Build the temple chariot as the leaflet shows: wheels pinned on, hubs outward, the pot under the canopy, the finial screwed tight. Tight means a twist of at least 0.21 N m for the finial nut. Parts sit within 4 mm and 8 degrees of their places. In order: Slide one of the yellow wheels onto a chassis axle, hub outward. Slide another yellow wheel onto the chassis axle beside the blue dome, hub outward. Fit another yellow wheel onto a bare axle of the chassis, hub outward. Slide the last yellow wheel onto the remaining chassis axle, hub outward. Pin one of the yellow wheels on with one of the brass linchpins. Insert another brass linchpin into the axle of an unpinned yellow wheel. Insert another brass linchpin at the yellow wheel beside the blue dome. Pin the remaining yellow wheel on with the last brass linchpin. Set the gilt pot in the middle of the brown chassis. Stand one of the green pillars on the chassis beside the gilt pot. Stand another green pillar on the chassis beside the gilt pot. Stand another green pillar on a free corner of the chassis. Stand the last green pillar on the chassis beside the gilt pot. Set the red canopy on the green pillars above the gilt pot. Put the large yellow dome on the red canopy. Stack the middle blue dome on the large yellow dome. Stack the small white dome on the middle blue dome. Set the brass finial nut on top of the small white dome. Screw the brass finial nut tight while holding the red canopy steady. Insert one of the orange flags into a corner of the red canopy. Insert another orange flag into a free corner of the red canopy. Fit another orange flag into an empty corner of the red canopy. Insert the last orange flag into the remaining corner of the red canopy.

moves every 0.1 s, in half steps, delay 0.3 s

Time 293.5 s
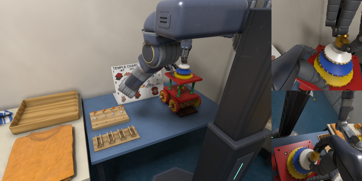C529 R582572485500600500450500413039t515520624i524573626m506574625r490540566l479539559e658534475 L571597491560576476454508412096t517511622i524396625m506394625r490460566l478461560e493584415

R498500499i500494500m500495500 Lt495497501
Rt500504500i500499500m500495500 Lt496497500m497505501
Rm500495500
Rt500503501m500499500
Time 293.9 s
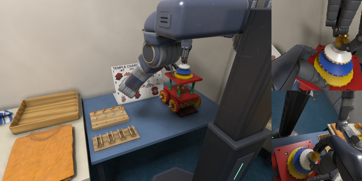C529 R583572485500600500450500413033t515523624i524570626m506571625r490540566l479539559e658534475 L571597492560576476454508411096t518511623i524396625m507394625r490460566l478461560e493584415

Rt500504500m500501499
Rt500505500 Lt495497500
Rt500503500 Lt496498500
Rt500505499i499495499m500496499 Lt495497500
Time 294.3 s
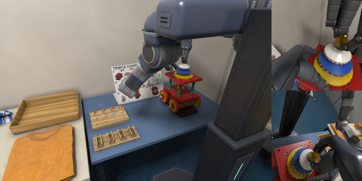C529 R582572485500600500450500413027t515527625i524570626m506568626r490540566l479539559e658534475 L571597491560576476454508412096t517510622i524396625m506393625r490460566l478461560e493584415

Rt501511497i499492498m500492498r500500497l500500498 Lt496497500
Rt501517494i499489497m500490497
Rr500500497l501500497 Lt497498500
R501500498500502500500r500500497l501501497 Lt495497501
R501498498500506500500
R501498498500516500500t502516495r500500497l500500498
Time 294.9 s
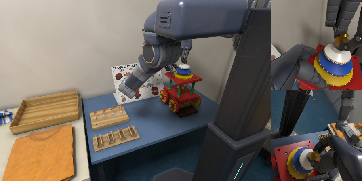C529 R582573485500600500450500413023t515530624i524569625m506567625r490540563l479539558e658534475 L571597491560576476454508411096t517510622i524396625m506393625r490460566l478461560e493584415

R501498498500534500500r500500497l500500498e528498483 Lt496497500
R501498498500564500500 Lt495497500
R501498498500588500500r500501497l500501498e564498451 Lt496497500
R501498498502598501500 Lt498498500
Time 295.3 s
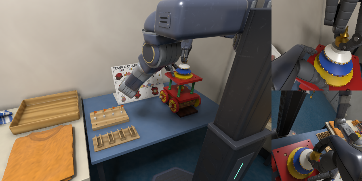C529 R582573485500600500442500419023t514530624i524568625m506567625r490540560l479540555e660534475 L571597491560576476454508412096t517510623i524396625m506394625r490460566l478461560e493584415

R501498498502598501500e566478439 Lt498498500m497506501
R499498497500596500500t503516495r500501499l500501499 Lt496497500
R498498499500594500500 Lt497498500
R498498499500586500500e519434469
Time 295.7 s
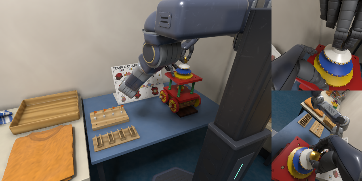C529 R583573485500600500404500471023t515530624i525568625m506567625r490541557l479540552e673534464 L571597491560576476454508411096t517510622i524396625m506394625r490460566l478461560e493584415

R496498498500578500500r499501499l500501499 Lt496497501
R496500498502574501500 Lt497497501
R496500498502572501500e483476516 Lt500497501
R496498498499572502500e474530539
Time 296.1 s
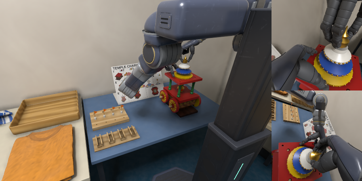C529 R583573485501600500405501531023t516530624i525568625m506566625r490542557l478541551e682523454 L571597491560576476454508411096t517511622i524396625m506394625r490460566l478461560e493584415

R497498501499578502500e458534558 Lt496497501
R497500501500586500500 Lm497506502
R496500500501592498500 Lt497498501
R496500500499598497500e385468580
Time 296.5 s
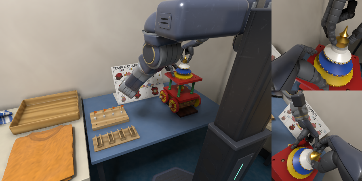C529 R583573484500600500435500576023t515529624i524567625m506566625r490542556l478542551e679517457 L571597491560576476454508412096t518510622i524396625m506394625r490460566l478461560e493584415

R497498501501582498500 Lt500498500
R497498501501542498500 Lt496498499m498506501
Rt505518495m500494499r500501500
Lt495498500
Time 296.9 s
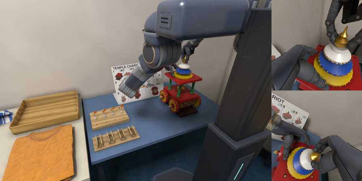C529 R583573484499600500497500600023t514529624i524567625m506566624r490542556l478542551e660515473 L571597491560576476454508412096t517510623i524396625m506394626r490460566l478461560e493584415

Lm498506501
R499500502499502497500 Lt497497501
Lt496497500
R498500499500500500500 Lt497498500
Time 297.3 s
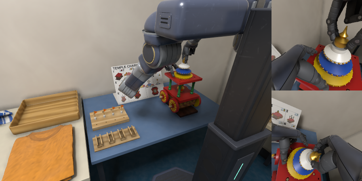C529 R582573484499600500515500599023t515529624i524567625m506566625r490543556l478542551e654514476 L571597491560576476454508411096t517510622i524396625m506394625r490460566l478461560e493584415

R499500497 Lt500498500
hold
Lt500498501m498506501
Rt504517496i498493499 Lt495497500
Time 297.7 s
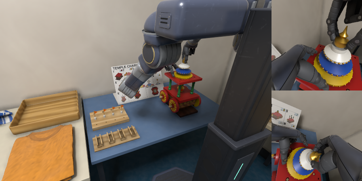C529 R582573484499600501515499599023t515529624i524567625m506566625r490543556l478542551e654514477 L571597491560576476454508411096t517510622i524396625m506393625r490460566l478461560e493584415

R500500500498498499500t502508498i499497499m500497499
R499500502498494499500t500499500i500501500m500501500 Lt496497500
R499500502499484497500t500498500i501502500m500502500 Lt495497501
R499500502501472498500t500498500i501503500m500504500
R500500500498448499500t500498500i500504500m500504500e564512465
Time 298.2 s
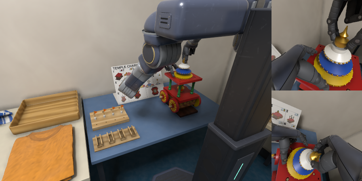C529 R582573484499600500515500599023t515528625i524567625m506566625r490543556l478542551e654514476 L571597491560576476454508411096t518510622i524396625m506393625r490460566l478461560e493584415

R503500499498420499500t501495499i500506500m500506500r500499502l500499501e595520437
R505500498500410500500t500495499i499503500r500498506l501497503e597528425
R504500497499414502500t500496499r500499504l500498504e578516427
R501500498499418502500t500499500r500497504l501499506 Lt496498500m498506502
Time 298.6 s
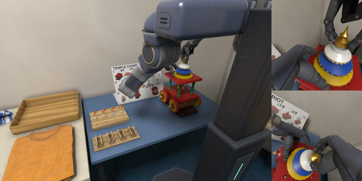C529 R582573485500600500491500600031t515524625i525570625m506569625r490543556l478542551e662515472 L570597491560576476454508411096t518510623i524396625m507394625r490460566l478461560e493584415

R500498500499420502500r500498504l501499504 Lt496497500
R499498502499420502500l501499504 Lt497498500
R500500500499420502500l500500502e506544496 Lt495498500e503500499
R500500500500420500500r500501502e494540513 Lt496498500m497506501
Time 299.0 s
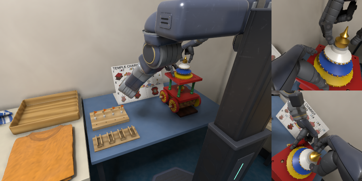C529 R583573485501600500438501578040t515519624i524574625m506574625r490541560l478540554e679519457 L571597491560576476454508411096t517510622i524396625m507394625r490460566l478461560e493584415

R500500500502416501500l500500501e474540530 Lt497498500
R498500499500408500500 Lt495497500
R498498499500402500500r500500501e449530555 Lt497497500
R498500499500402500500 Lt500498500
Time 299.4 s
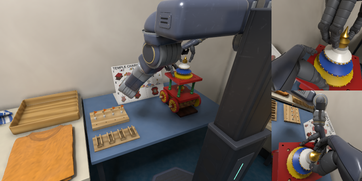C529 R583573485500600500402501522039t515520624i524573625m506574625r490539564l478539559e681528456 L571597491560576476454508411096t517510622i524396625m507394626r490460566l478461560e493584415

R498500499500402500500e431506560 Lt495497500
R499500497501402498500 Lt497497501m497505501
R499500497501420498500
R499500497500460500500 Lt495497501
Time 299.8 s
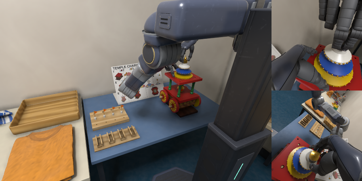C529 R583573485500600500412500452039t515520624i524573625m506574625r490540566l478539560e671535466 L571597492560576476454508411096t518511622i524396625m507394625r490460566l478461560e493584415

R501498498501490498500 Lm496505501
hold
hold
R498500499500500500500t500505500i500496500m500495500 Lt498498500
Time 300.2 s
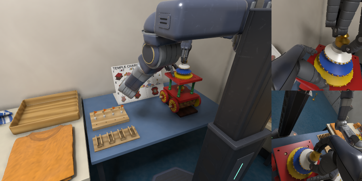C529 R582573485499600499450499414039t515520624i524573625m506574625r490540566l478539560e658536475 L570597492560576476454508411096t518510622i524396625m507394625r490460566l478461560e493584415

Lt496498500
Ri500496500m500495500 Lt497498500
Rt500503500i500496500m500495500 Lt495498500
Rt500503500i500501500m500499500 Lt496498500
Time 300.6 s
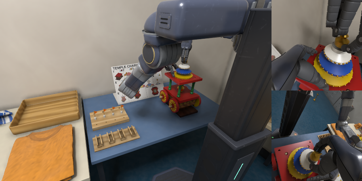C529 R582573485500600500450500413037t515520624i524573625m506573625r490540566l478539560e658535476 L571597491560576476454508412096t517510623i524396625m506394625r490460566l478461560e493584415

Rt500503500
Rt500504500 Lt495498500
Rt500504500 Lt496498500
Rt500499500 Lm498505501
Rt500504499i500497500m500495499r500500499 Lt495498500
Rt501511497i499494499m500492497r500500497l501500498 Lt496498500
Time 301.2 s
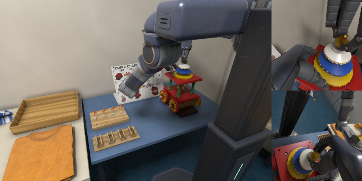C529 R582573485500600500450500413028t515528624i524571625m506569626r490540566l478539560e658535476 L571597491560576476454508412096t517510622i524396625m506394625r490460566l478461560e493584415

Rt501516495i499492498m500491496
Rm499491497r500500497l501501497 Lt495498500
R501500498500502500500t501516495r500500497e503492499 Lt497498500
R501500498500510500500t501512497l501500497 Lt495498500
R500500500500518500500t501510498i500496500m500493498r500500497l500500498 Lt497498500
R500500500500538500500l500500498 Lt495498500
R501500498503570499500r500501497l500500498e557502461 Lt497498501m497505502
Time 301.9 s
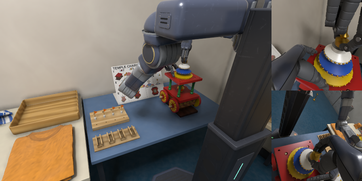C529 R582573485500600500449500414024t515530624i524569625m506568625r490540562l479540556e658535475 L571597491560576476454508411096t517510622i524396625m506394625r490460566l478461560e493584415

R501500498503592499500i499495499l500501498 Lt495498500
R501500498500600500500t501513496i499494498m500492497r500501498l500501498e569492440 Lt500499500
R500500500499600502500t501515496i499493498m500491497r500501498 Lt495498500
R498500499502596501500t500513497i499495499m500492498l500501499e551460447 Lt497499500
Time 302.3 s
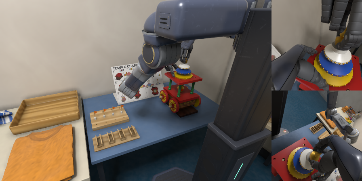C529 R583573485501600501419501441025t515529624i524569625m506568625r490540559l479540553e666535470 L571597491560576476454508411096t517510623i524396625m506394625r490460566l478461560e493584415

R498500499502592501500t500510497i499496499m500494498r500501499l500501499
R498500499499584502500r499502499 Lt495498500
R498500499499576502500t500512497e505434485 Lt497499500
R498500499500574500500t500511497e490442502 Lm498505501
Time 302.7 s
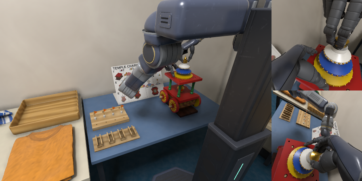C529 R583573485501600501401501511024t516529624i524568625m507568625r490541557l478541552e679530458 L571597491560576476454508411096t517510623i524396625m506393626r490460566l478461560e493584415

R498500499500574500500t500512497e480492523 Lt495499500
R497500501500576500500t501514496i499496499m499493498e470540548 Lt496499500
R497500501500582500500t502516496i499495499m499492498 Lm497505500
R497500501500588500500t502517495 Lt497499499
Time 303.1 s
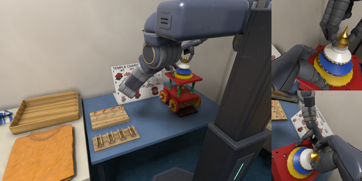C529 R583573485501600500419501558025t515528624i524568625m507567625r490543556l478542551e681517454 L571597491560576476454508411096t517510623i524396625m506393626r490460566l478461560e493584415

R497500501501594498500 Lt495499499
R497500501501598498500e387472576 Lt496498500m498505501
R499500502501570498500e413470546 Lt500498500
R499500502501530498500 Lt496498500
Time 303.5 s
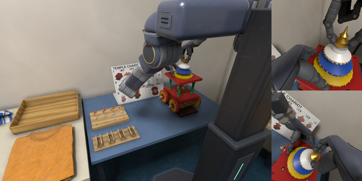C529 R583573484500600499475501597024t515528624i524567625m506567625r490543556l478542551e670519466 L571597491560576476454508411096t517510622i524396625m506394625r490460566l478461560e493584415

Lt495498500
hold
hold
R499500502498498499500t502515496m500493498 Lm498506502
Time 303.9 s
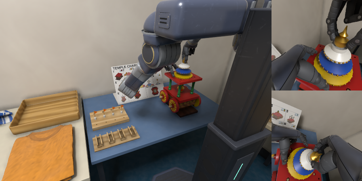C529 R582573485500600500515500599024t514528624i523567625m506567625r490543556l478542551e654514476 L570597492560576476454508412096t518510622i524396625m506393625r490460566l478461560e493584415

R499500502498492499500t501506499i500498500m500497499
R502500501500480500500t500499500i500501500m500501500 Lt497499500
R500500500500464500500t500498500i500502500m500502500 Lt495499500
R502502501498438499500t500498500i500504500m500504500e571512455
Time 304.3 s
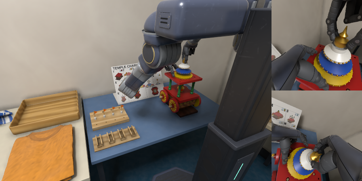C529 R582573485500600500514500599024t514528624i523567625m506567625r490543556l478542551e654514477 L571597491560576476454508411096t517509622i524396625m506393625r490460566l478461560e493584415

R503502499498416499500t500498500i500505500m500505500 Lt495499500m498507501
R505500498500410500500t499496499i500504500m500505500r500499504l501498502e591518422
R503500499500412500500l501497503e570482425 Lt495499500
R500498500500418500500t500497500r500498507l500498505e550474440
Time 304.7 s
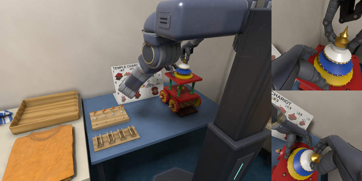C529 R582573485500600500478500598032t515523625i524570625m506570625r490543556l478542551e663516471 L571597491560576476454508411096t518509623i524396625m507393625r490460566l478461560e493584415

R500498500499424502500e533504460
R500498500499426502500r500501503l500500502 Lt495498500
R500498500499426502500r500500502l501500502 Lm497505502
R500498500499424502500r500500502 Lt497499500
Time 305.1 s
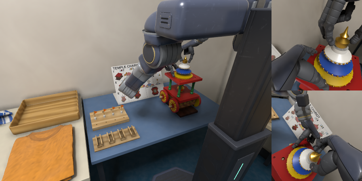C529 R583573485501600500424501565039t514520624i524573625m506574625r490541562l478539555e679514456 L571597492560576476454508411096t517510623i524396625m507394625r490460566l478461560e493584415

R498500499499418502500r500499503l501500502 Lt496498500
R498500499500410500500r500500501e466550543 Lt500499500
R498500499500404500500r500499501l500500502 Lt495498500m497505501
R497500501500402500500e440520560 Lt496499500
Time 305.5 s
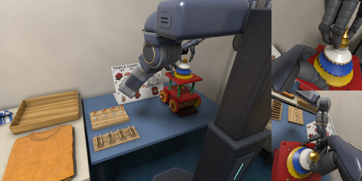C529 R583573485501600500401501514039t515520624i524573625m506574625r490541565l479539558e681525456 L571597492560576476454508411096t517510623i524396625m507394626r490460566l478461560e493584415

R498500499500400500500 Lt496499500
R498500499500402500500e422496560 Lt495498500
R498500499500422500500
R498498499501460498500
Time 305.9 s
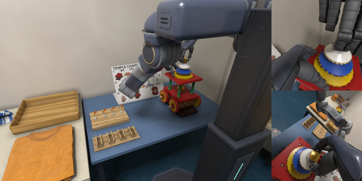C529 R583573485500600500417500444039t515520624i524573625m506574625r490540566l478539560e671534466 L571597492560576476454508411096t518510623i524396625m507394626r490460566l478461560e493584415

Lt496498500
hold
Lt495498500
R500500500502500501500t500505500i500496501m500495500 Lt496498500m497504500
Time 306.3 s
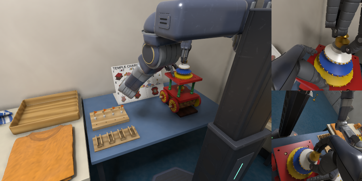C529 R582573485500600499450499413039t515520624i524573625m506574625r490540566l478539560e658533475 L571597491560576476454508411096t518510623i524396625m507394626r490460566l478461560e493584415

hold
R501500498500500500500t500505500i500496500m500495500 Lt495498500
Rt500504500m500495500 Lt496498500
Rt500504500m500495500 Lt497499500
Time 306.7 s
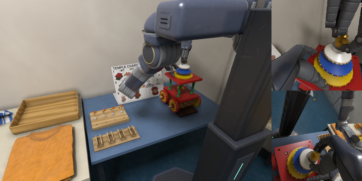C529 R582573485500600500450500413035t515522624i524572626m506572625r490540566l478539560e658533476 L571597491560576476454508411096t517510622i524396625m506394625r490460566l478461560e493584415

Rt500504500i500499500m501500500 Lt495499500
Rt500504500m500501499 Lm497505502
Rt500501500m500498499 Lt495499500
Rt501505498i500496499m500493498r500500499l501500499
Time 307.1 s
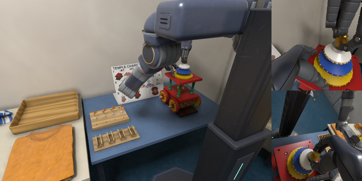C529 R582573485500600500450500413027t515527624i524570625m506567626r490540566l478539560e658533476 L571597491560576476454508411096t518510623i524396625m506393625r490460566l478461560e493584415

Rt501511496i499492498m500490497r500500497l501500497 Lt497499499
Rt502516495i499490498m500489497 Lt495499499
Rr500500497l501500497 Lt496499499
Ri499492498r500500497l501501497 Lt499499500
R501498498500502500500 Lt495498500
R501498498500510500500m499491497r500500497l500500498 Lt495498501m496505501
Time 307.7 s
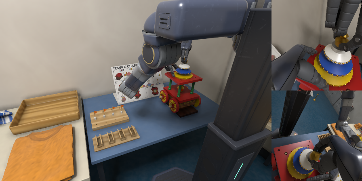C529 R582573485500600500450500413023t515529624i524568625m506566625r490540564l479539557e658533476 L571597491560576476454508411096t518510622i524396625m506393625r490460566l478461560e493584415

R500498500500518500500r500501497l500500498
R501500498501538498500t501510498i499495499m500494498l500500498
R501500498503570499500r500501497l500501498e557496461 Lt500499500m497505501
R501498498502592501500t501511497 Lt496498500
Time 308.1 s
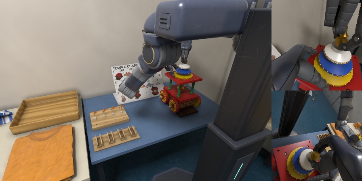C529 R582573485500600500449500414023t515529624i524568625m506566625r490540561l479540555e659534475 L571597491560576476454508411096t518510622i524396625m506393625r490460566l478461560e493584415

R501500498500600500500t501514496i499494498m500493497r500501498l500501499e569490440
R501500498499600502500t502515495i499493498l500501499e560474440 Lt497498500
R501500498502596501500t502516495m499492497r500502499 Lt495498500
R499498497502592501500l500501499e535440455 Lt496498500
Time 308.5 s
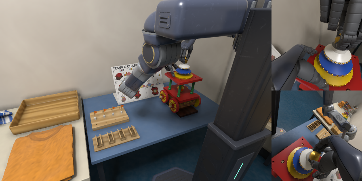C529 R582573485501600500414501448023t515529624i524568625m506566625r490541557l479540552e670533467 L571597491560576476454508412096t518510623i524396625m506394625r490460566l478461560e493584415

R496498498499582502500t501514496 Lt498498500
R496498498499574502500t501510497i499495499m500495498 Lt496498500
R496498498500572500500r499501500e492454503 Lt500498500
R496500498500572500500t501513497i499495499e481500524 Lt496498500
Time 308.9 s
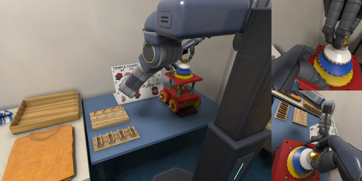C529 R583573485501600500401501511023t515529624i524568625m506566625r490542556l478541551e681524456 L571597491560576476454508411096t517510622i524396625m506394625r490460566l478461560e493584415

R496500498500574500500e473546547 Lt500498500
R498498499500584500500t502515496i499495499m500494498e450544567 Lt496498500
R497500501500592500500t503517495i499494498m500493498
R496500500500596500500 Lt497498500m498505501
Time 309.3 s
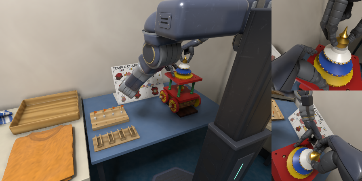C529 R583573485501600500426500567023t514528624i524567625m506565625r490543556l478542551e680516456 L571597491560576476454508412096t517510622i524396625m506394625r490460566l478461560e493584415

R496500500501598498500t504517495e382468578 Lt496497500
R497498501501572498500i499494499e405468549 Lt496497501
R497498501501532498500
Lt495497501
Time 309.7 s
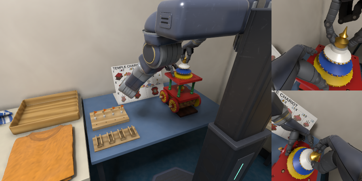C529 R583573485499600500483500599023t513528624i524567625m506565625r490543556l478542551e665520471 L571597491560576476454508411096t517510622i524396625m506394625r490460566l478461560e493584415

Lt495498500
hold
R498500499500500500500 Lt498498500
Lt496498500
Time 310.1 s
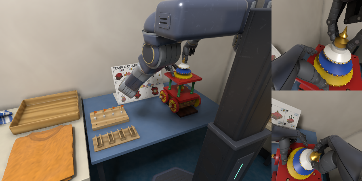C529 R582573485499600501516499599023t513529624i524567625m506565625r490543556l478542551e654516477 L570597492560576475454508411096t517510623i524396625m506393625r490460566l478461560e493584415

Lt497498500
Lt496498500
Rt505516495 Lm499505502
R497500501498498499500t502508498i500497499m500497499
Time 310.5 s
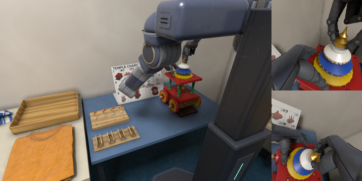C529 R582573485499600501516499599023t514529624i524567625m506565625r490543556l478542551e654516477 L571597491560576476454508411096t517510622i524396625m506393625r490460566l478461560e493584415

R497500501499494497500t500499500i500501500m500501500
R499500502499484497500t500499500i500502500m500502500
R499500502498472499500t500498500i500503500m500503500
R500500500498450499500t500498500i500504500m500504500e561508465 Lt496499500
R503500499498424499500t501496500i500505500m500507500r500498502l500499502 Lm497506501
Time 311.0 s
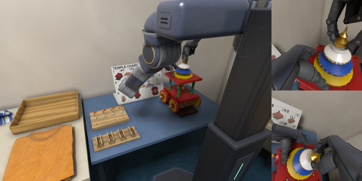C529 R582573485499600501514499599024t514527624i524567625m506565625r490543556l478542551e654516477 L570597492560576476454508411096t517509622i524396625m507393626r490460566l478461560e493584415

R504500497500410500500t502495500r500499503l500499503e594524426 Lt495499500
R504500497500410500500r500498507l501498506e583514425
R503500499500414500500t501498500r500500504l501499504e559488433
R500500500499420502500r500499503e538482450 Lt497499500
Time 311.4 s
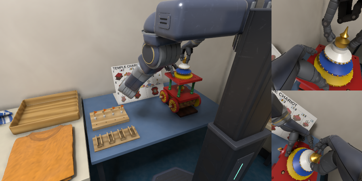C529 R582573485500600500467500595036t514522624i524573625m506572625r490542557l478541552e667518469 L570597491560576476455508411096t518510622i524396625m507394626r490460566l478461560e493584415

R499498502499424502500t500501500r500500502l500500502 Lt496498500m497505500
R500498500499422502500 Lt495498500
R500500500499420502500r500500502 Lt496499500m497505501
R500500500499416502500r500500502l501500502e479558530
